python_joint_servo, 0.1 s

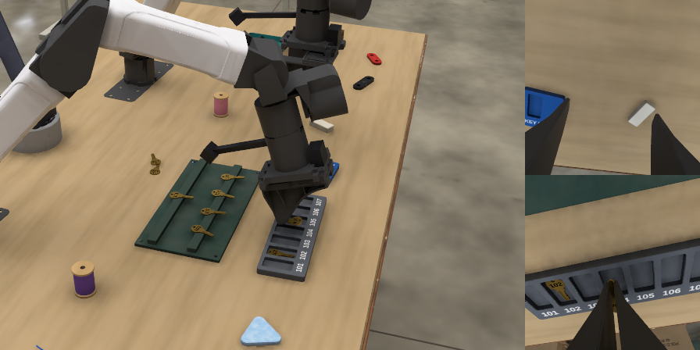R joints 25 44 64 54 97 20, 503 -95 32, 32 2 -95, -8 100 0, 5. L joints 15 31 65 82 90 17, 413 190 116, 2 0 -100, -3 100 0, 75. Camera 748 -953 684, -26 80 -54, 94 33 4
right.servo_j([0.445, 0.760, 1.124, 0.950, 1.688, 0.344])
right.gripper.move(0.005)
left.servo_j([0.270, 0.546, 1.143, 1.437, 1.574, 0.297])
left.gripper.move(0.075)

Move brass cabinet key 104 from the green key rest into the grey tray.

right.servo_j([0.445, 0.779, 1.098, 0.969, 1.681, 0.340])
right.gripper.move(0.003)
